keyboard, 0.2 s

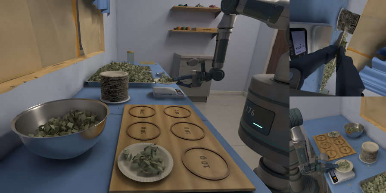R 200 238 990, -97 22 8, -22 -98 2, 2. Base. Camera 342, 1 33 94, 100 -3 0

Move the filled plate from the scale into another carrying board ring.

> a10 r9 s35 q1 l1 x2
